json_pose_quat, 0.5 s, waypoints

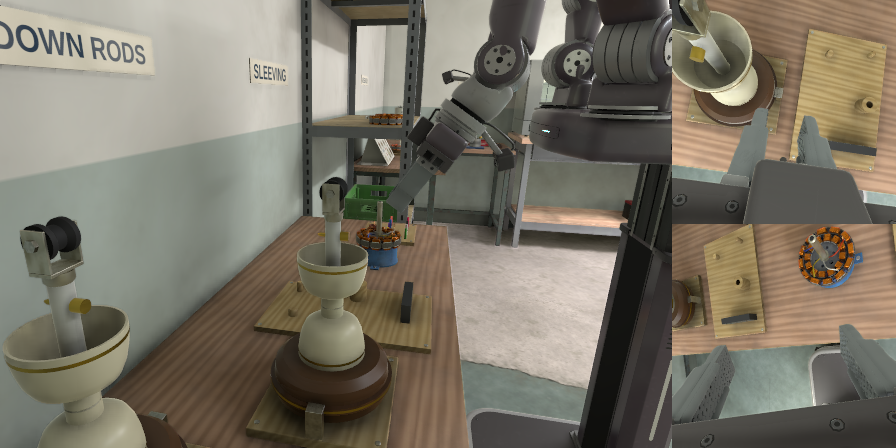R 326 -98 341, 42 36 -84, 5 -93 -37, 94. L 420 399 285, 56 0 -83, 0 -100 0, 30. Base. Camera 380 1027 431, 20 -93 -29, -98 -22 1
{"right": {"position": [0.326, -0.098, 0.341], "rotation": [0.190, -0.958, 0.016, -0.214], "gripper": 0.094}, "left": {"position": [0.420, 0.399, 0.285], "rotation": [0.000, 0.956, 0.001, 0.292], "gripper": 0.030}, "base": [0.000, 0.000, 0.000]}

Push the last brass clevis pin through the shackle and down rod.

{"right": {"rotation": [0.190, -0.958, 0.016, -0.215]}, "left": {"position": [0.417, 0.375, 0.291], "rotation": [0.004, 0.957, 0.000, 0.292]}}
